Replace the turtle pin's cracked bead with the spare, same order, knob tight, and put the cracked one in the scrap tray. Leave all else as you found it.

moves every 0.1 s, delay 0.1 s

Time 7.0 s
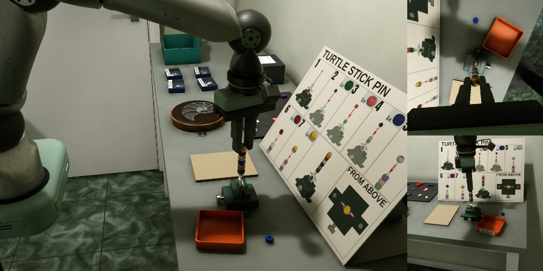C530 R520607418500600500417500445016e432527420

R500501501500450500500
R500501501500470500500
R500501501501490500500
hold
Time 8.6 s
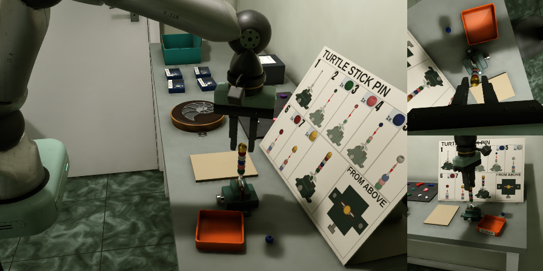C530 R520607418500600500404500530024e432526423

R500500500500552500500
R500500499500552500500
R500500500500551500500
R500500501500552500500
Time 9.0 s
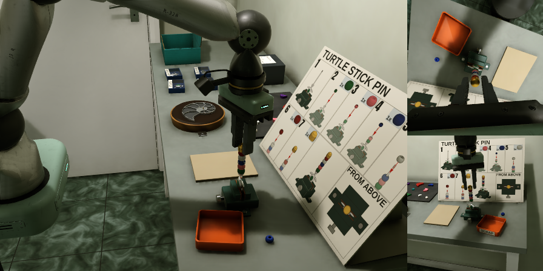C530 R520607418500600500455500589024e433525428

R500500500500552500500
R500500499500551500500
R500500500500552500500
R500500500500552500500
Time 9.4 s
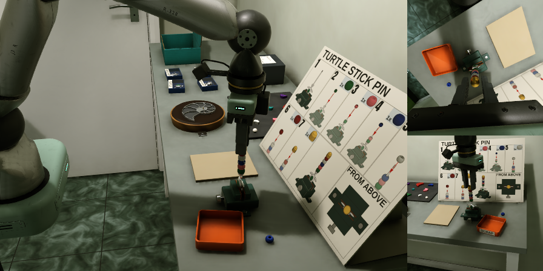C530 R520607418500600500533500594024e433525432

R500500500500552500500e501500505
R500500500500552500500
R500501500500551500500
R500501501500551500500
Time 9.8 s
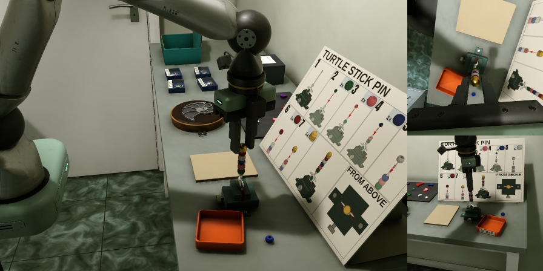C530 R520607418500600500591500541024e434525435

R500500500500552500500
R500500499500552500500
R500500500500552500500
R500500500500552500500
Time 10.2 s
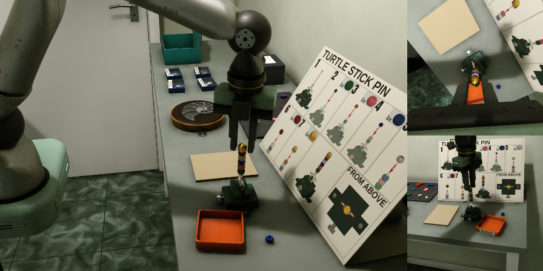C530 R520607418500600500596500472024e435525440

R500500500500552500500
R500500500500552500500
R500500500500548500489
R500500500499528500500
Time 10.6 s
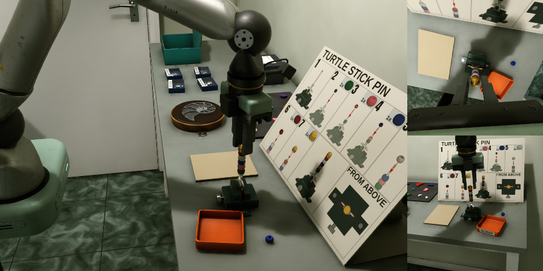C530 R520607418500600500538500407019e436526444

R500500500499504500500
R500500500500477500500
R500500500500455500496
R500500500500447500500
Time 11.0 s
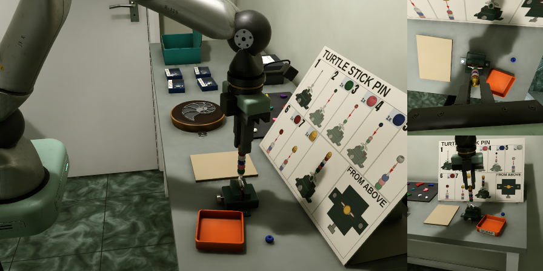C530 R520607418500600500547500412016e436526445

R500500500500446500500
R500500500500446500500
R500500500501447500500
R500500500501447500500
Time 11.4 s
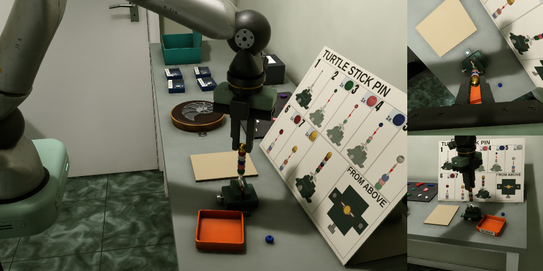C530 R520607418500600500594500466016e435525441

R500500500500446500500
R500500500500446500500e498500488
R500500500500446500500
R500500500500446500500
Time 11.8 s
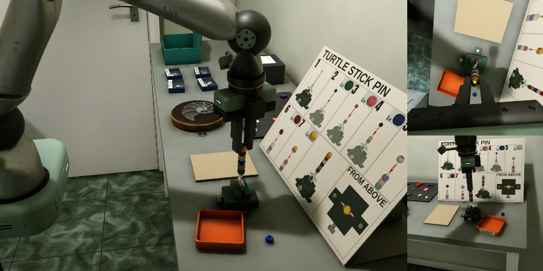C530 R520607418500600500583500555016e434525436

R500500500500446500500
R500500500500446500500
R500500500500447500500
R500500500500447500500
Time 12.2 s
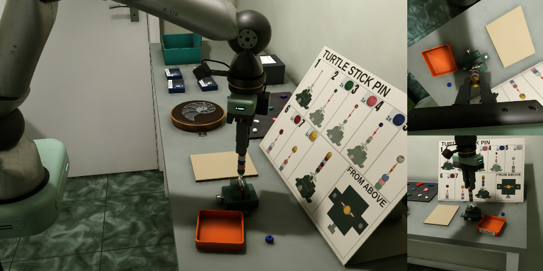C530 R520607418500600500525500597016e433525432

R500500500500446500500
R500500500500446500500
R500500500500446500500
R500500500500446500500
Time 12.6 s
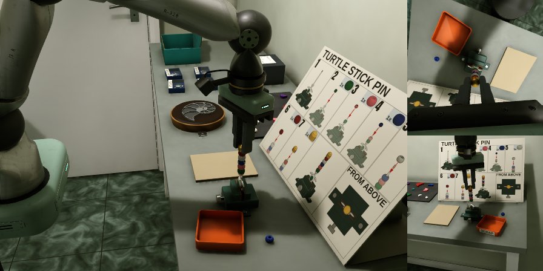C530 R520607418500600500437500578016e433525428

R500500500500446500500
R500500500500446500500e498502486
R500500500500447500500
R500500500501447500500
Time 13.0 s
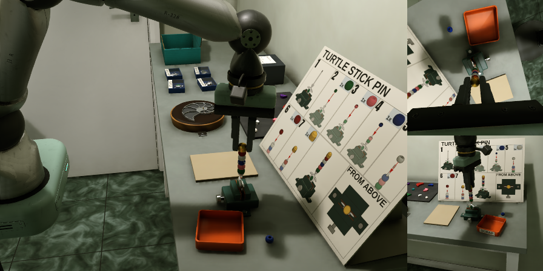C530 R520607418500600500400500505016e432526423

R500500500500446500500
R500500500500446500500
R500500500500447500500
R500500500500447500500
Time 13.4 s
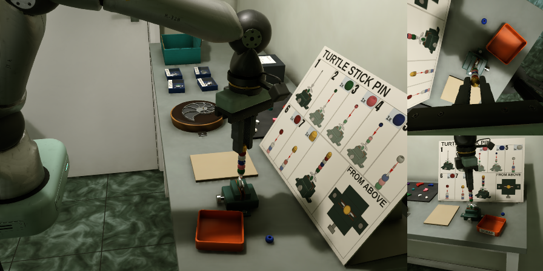C530 R520607418500600500429500430016e432527418

R500500500501450500500
R500500500501469500500
R500500500500490500500
hold
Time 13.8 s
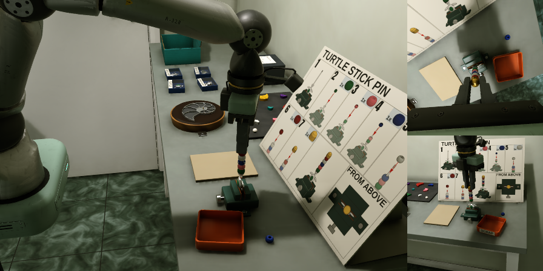C530 R520607418500600500480500402016e431529413

hold
R500500500500501500510
R500500500500506500508
R500500500500525500500
R500500501500544500500
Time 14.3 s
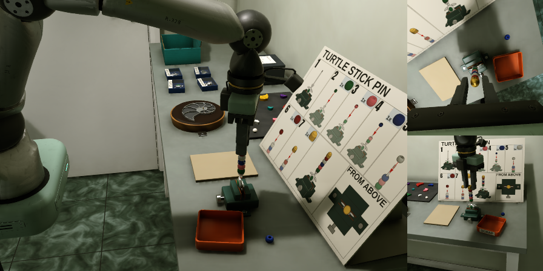C530 R520607418500600500476500403024e431529414

R500500500500552500500
R500500500500553500500
R500500500500554500500
R500499500500554500500
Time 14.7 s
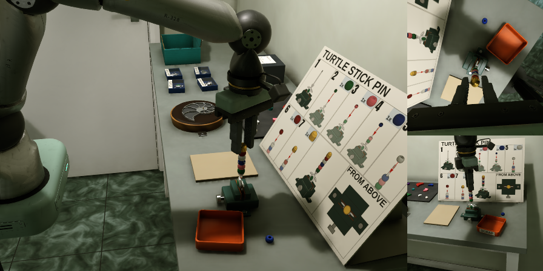C530 R520607418500600500416500445024e432527419

R500499500500554500500
R500500500500554500500
R500501500500553501500
R500500500500553501500
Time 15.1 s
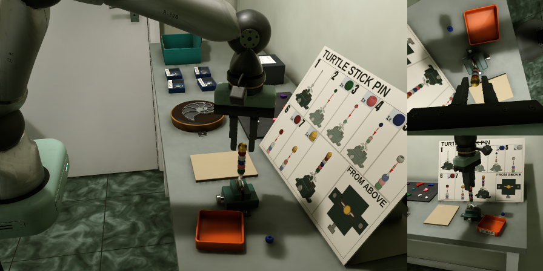C530 R520607418500600500403500526024e432526424

R500500500500553500500
R500500500500553500500e500499507
R500500500500554500500
R500500500500554500500
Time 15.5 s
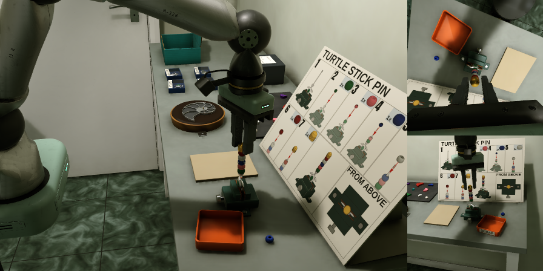C530 R520607418500600500453500588024e433525428

R500500501500554500500
R500500500500554501500
R500500500500553501500
R500500500500553500500
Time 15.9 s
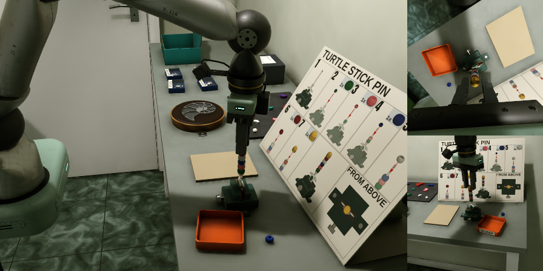C530 R520607418500600500534500594024e433525432

R500500500500554500500
R500500500500554500500
R500500500500553500500
R500500500500553500500
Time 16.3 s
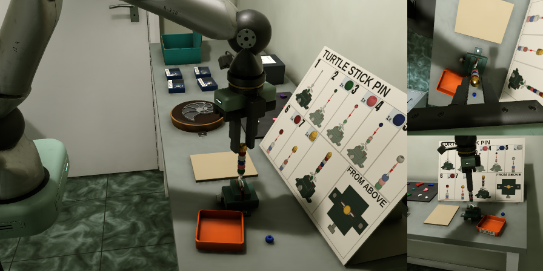C530 R520607418500600500593500538024e434525437

R500500500500554500500
R500500500500554500500
R500500500500553500500e501501506
R500500500500553500500
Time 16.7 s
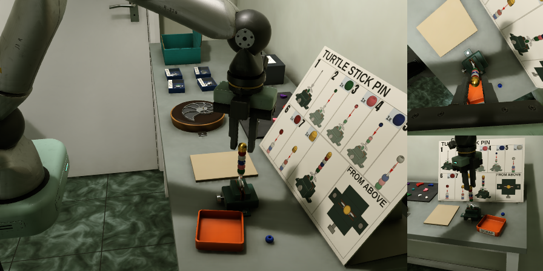C530 R520607418500600500590500457024e435525441

R500500500500554500500
R500500500500550500489
R500500500500529500500
R500500500500504500500
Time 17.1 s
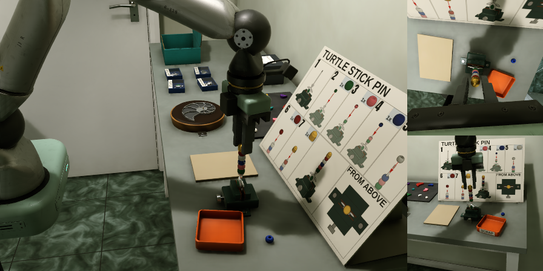C530 R520607418500600500531500405019e436526445

R500500500500477500500
R500500500500456500500
R500500500500448500496
R500500500499446500500
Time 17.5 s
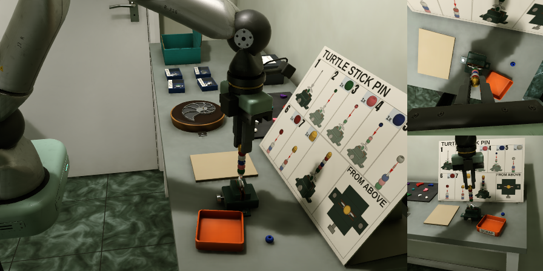C530 R520607418500600500556500417016e436526443

R500500500500446500500
R500500500500446500500
R500500500500446500500
R500500500500447500500
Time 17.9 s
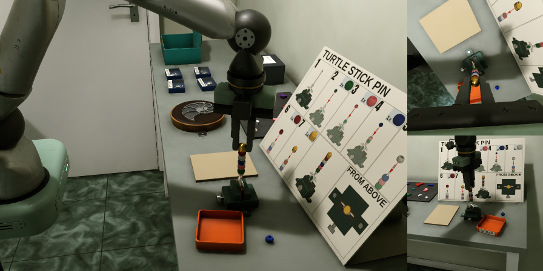C530 R520607418500600500599500487016e434525439

R500500500500447500500
R500500500500446500500
R500500500500446500500
R500500500500446500500
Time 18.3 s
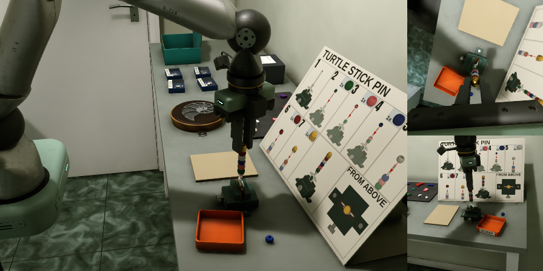C530 R520607418500600500577500564016e434525435

R500500500500446500500
R500500500500446500500e499501487
R500500500500447500500
R500500500500447500500
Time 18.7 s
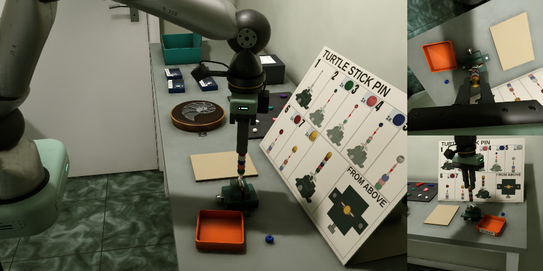C530 R520607418500600500503500600016e433525431

R500500500500446500500
R500500500500446500500
R500500500500446500500
R500500500500446500500
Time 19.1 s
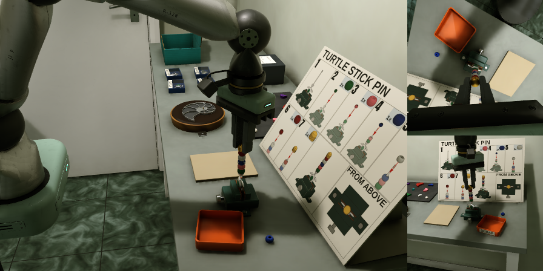C530 R520607418500600500428500570016e432525426

R500500501500447500500
R500500501500447500500
R500500501500446500500
R500500500500446500500
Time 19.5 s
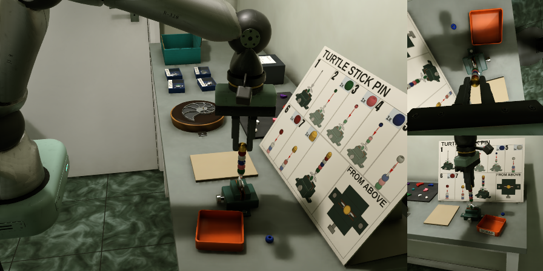C530 R520607418500600500400500494016e432526422

R500500500500446500500
R500500500500446500500e499504485
R500500501500447500500
R500500500500451500500
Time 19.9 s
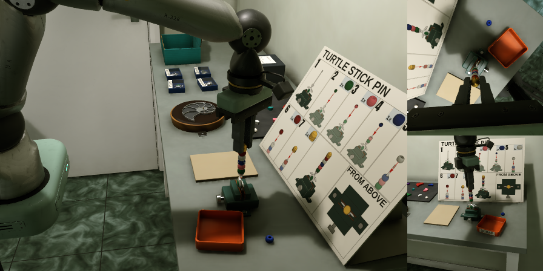C530 R520607418500600499438500422016e431528417

R500500500501469500500
hold
R500500500500499500500
hold
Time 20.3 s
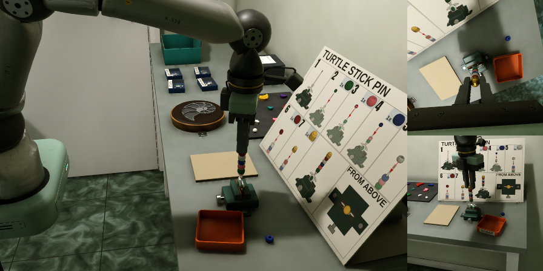C530 R520606418500600500481500402016e431529413

R500500500500500500510
R500500500500501500508
R500500500500506500500
R500500500500525500500
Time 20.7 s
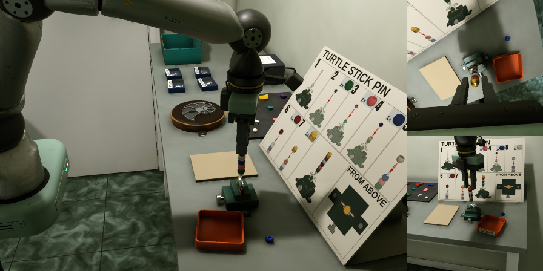C530 R520606418500600500479500402024e431529413

R500500501500544500500
R499500500500552501500
R499500500500554501500
R500500500500554500500
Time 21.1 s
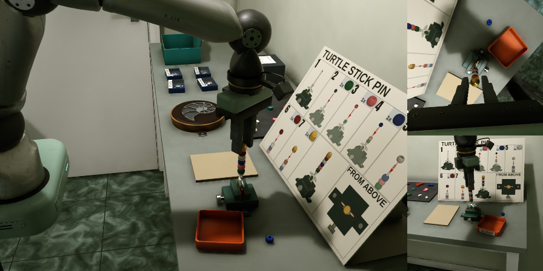C530 R520607418500600500423500436024e432527417

R500500500499554500500
R500500500499553500500
R501500500500553500500
R500500500500554500500
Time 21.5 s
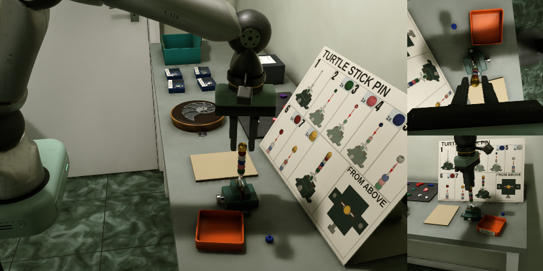C530 R520607418500600500401500514024e432526423

R500500500500554500500
R500500501500554500500
R500500500500554500500
R500500500500553500500
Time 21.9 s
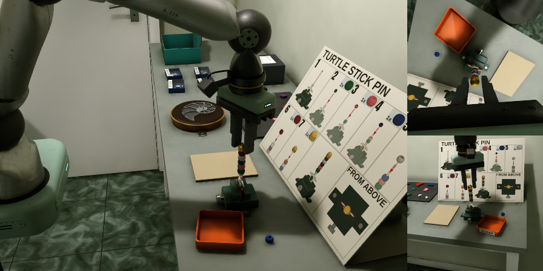C530 R520607418500600500444500583024e433525427

R500500500500553500500
R500500500500554500500
R500500500500554500500e501500505
R500500500500553500500
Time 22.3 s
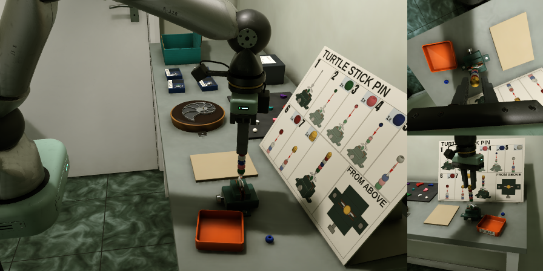C530 R520607418500600500524500597024e433525432

R500500499500554500500
R500500501500554500500
R500500500500554500500
R500500500500553500500
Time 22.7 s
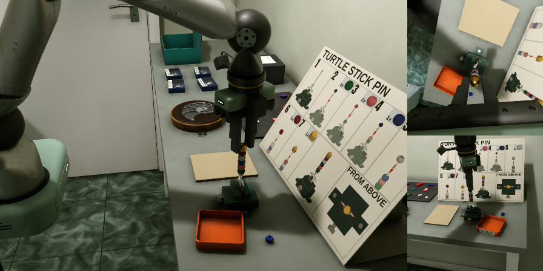C530 R520607418500600500583500556024e434525435

R500500500500553500500
R500500500500554500500
R500500500500554500500
R500500500500554500500
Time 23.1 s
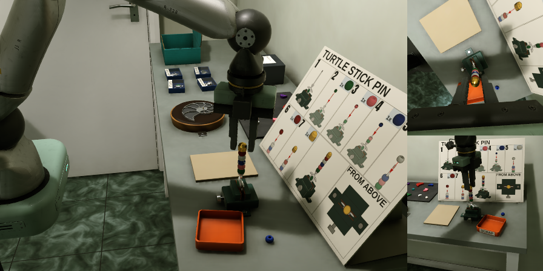C530 R520607418500600500594500467024e435525439

R500500500500553500500
R500500500500553500500
R500500500500550500489
R500500500500530500500
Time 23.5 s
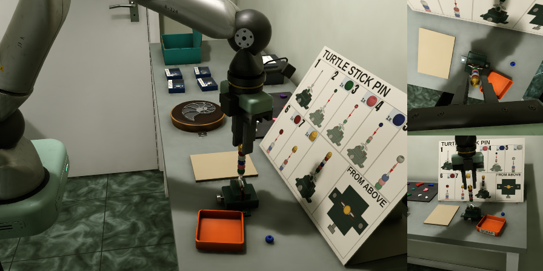C530 R520607418500600500540500408024e436526444

R500500500500504500500
R500500500500476500500
R500500500500456500500
R500500500500448500496
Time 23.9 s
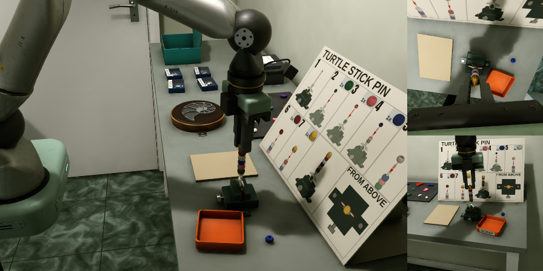C530 R520606418500600500548500412016e436526444

R500500500500446500500
R500500500500446500500
R500500500500446500500
R500500500500446500500
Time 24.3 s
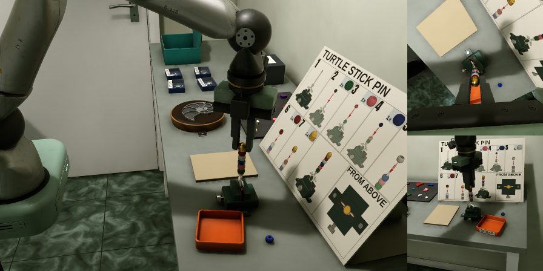C530 R520606418500600500597500476016e435525441

R500500500501447500500
R500500500501447500500
R500500500500446500500e497499487
R500500500500446500500
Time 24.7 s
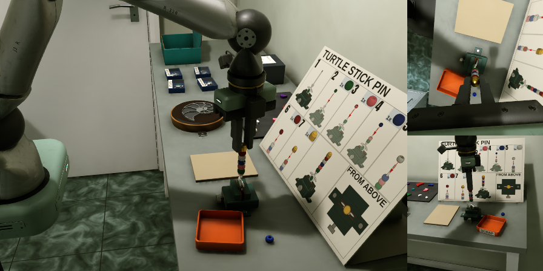C530 R520606418500600500583500556016e434525436

R500500500500446500500
R500500500500446500500
R500500500500446500500
R500500500500447500500
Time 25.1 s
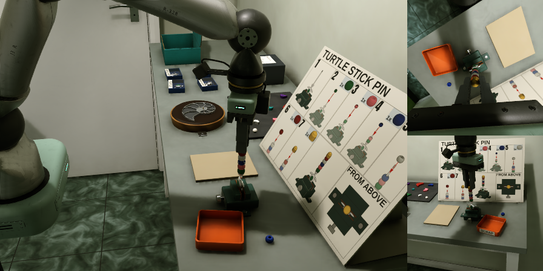C530 R520606418500600500524500597016e433525431

R500500500500447500500
R500500500500446500500
R500500500500446500500
R500500500500446500500
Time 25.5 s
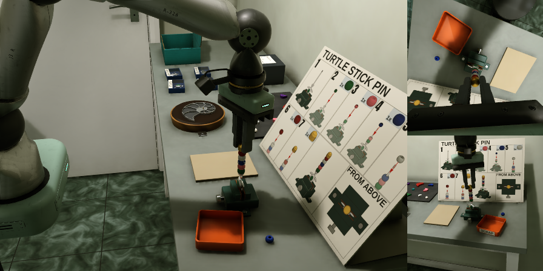C530 R520606418500600500436500577016e433525428

R500500500500446500500
R500500500500447500500
R500500500500447500500
R500500500500446500500
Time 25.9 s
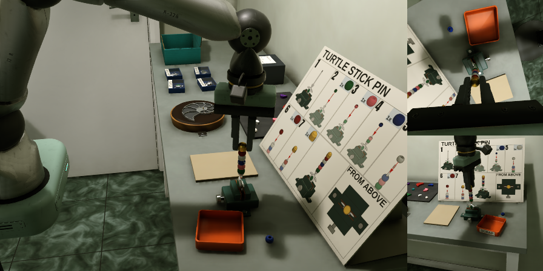C530 R520606418500600500401500515016e432526423

R500500500500446500500
R500500500500446500500e499504485
R500500500500446500500
R500500500500447500500
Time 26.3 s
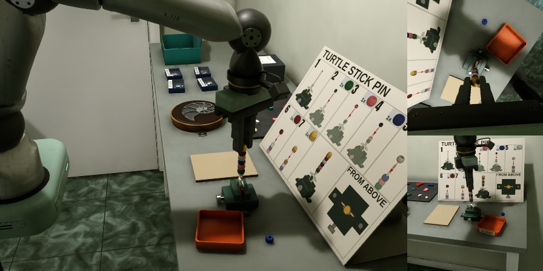C530 R520606418500600500430500429016e431527418

R500500500500451500500
R500500500500469500500
hold
hold
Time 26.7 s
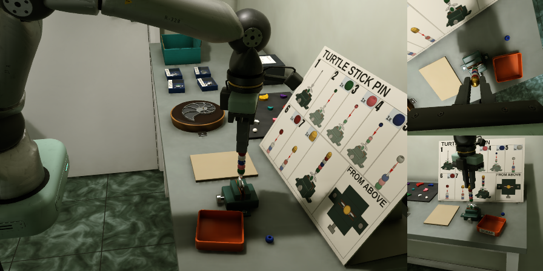C530 R520606418500600499481500402016e431529413

hold
R500500500500501501510
R500500500500505501508
R500500500500523500500
R500500500500540499500
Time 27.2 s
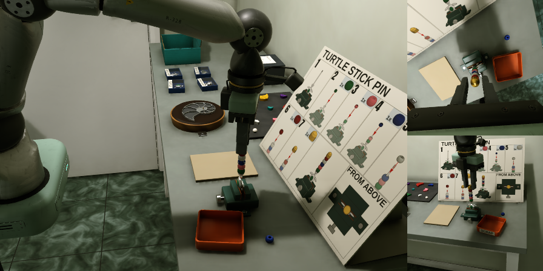C530 R520606418500600499479499402026e432529414

R500500500500547500500
R500500500500549500500
R500500501500549500500
R499500501500549500500
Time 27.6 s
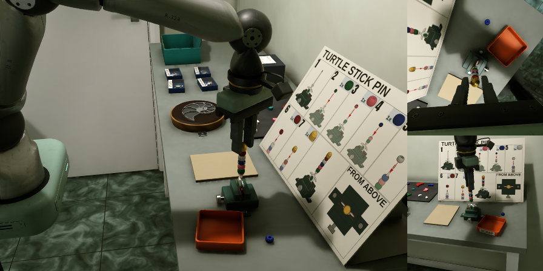C530 R520606418500600500427500431024e432527418

R500500500500548500500
R500500500500548500500
R500500500500549500500
R500500500500549500500
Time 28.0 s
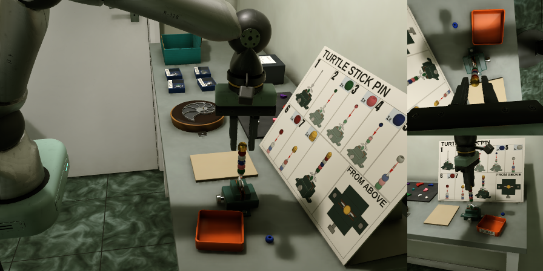C530 R520606418500600500400500510024e432526423

R500500500500549500500
R500500500500548500500
R500500500500548501500
R500500500500549501500
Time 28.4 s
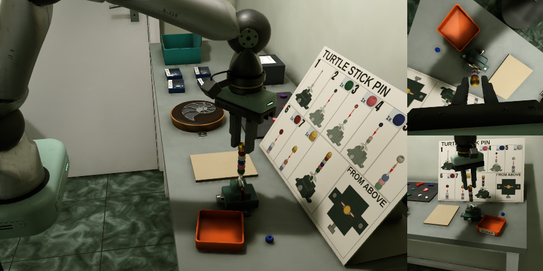C530 R520606418500600500434500575024e432525427

R500500500500549500500
R500500500500549500500
R500500500500548500500
R500500500500545500489e501500504
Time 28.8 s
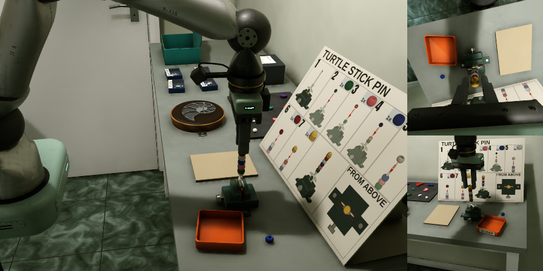C530 R520606418500600500505500600024e433525431

R500500500500527500500
R500500499500504500500
R501500500500479500500
R501500500500459500500
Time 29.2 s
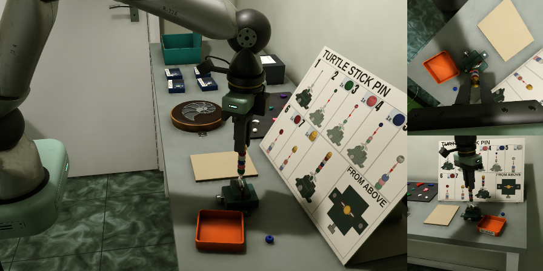C530 R520606418500600500543500590016e433525433

R501500500500452500497
R501500500500451500500
R501500500500450500500
R501500500500450499500
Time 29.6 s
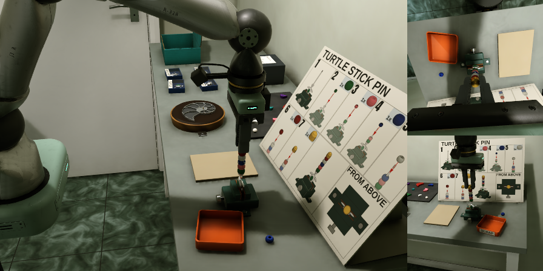C530 R520606418499600500478500597016e433525429

R501500501500450499500
R500500501500450500500
R500500501500451500500
R500500501501451500500
